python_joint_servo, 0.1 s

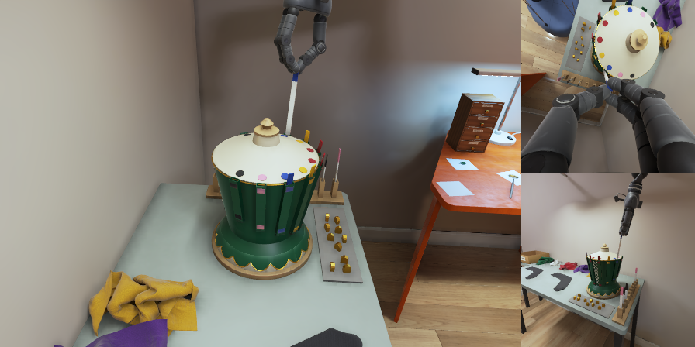R joints 124 32 -114 95 -67 37 104, 804 -104 418, -5 28 -96, 61 77 19, 0, tips 0 -6 176, 15 8 178, -15 6 177. Torso joints 719. Base. Camera 371 604 619, 51 -69 -52, -79 -61 3
arm.servo_j([2.162, 0.554, -1.996, 1.652, -1.174, 0.652, 1.815])
arm.gripper.move(0.000)
arm.move_thumb(0.000, -0.006, 0.176)
arm.move_index(0.015, 0.008, 0.178)
arm.move_middle(-0.015, 0.006, 0.177)
torso.move(0.719)
base.move(0.000, 0.000, 0.000)

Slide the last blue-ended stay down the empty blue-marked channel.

arm.servo_j([2.134, 0.557, -1.995, 1.668, -1.153, 0.621, 1.830])
arm.move_thumb(0.000, 0.001, 0.173)
arm.move_index(0.015, 0.000, 0.174)
arm.move_middle(-0.015, 0.001, 0.175)
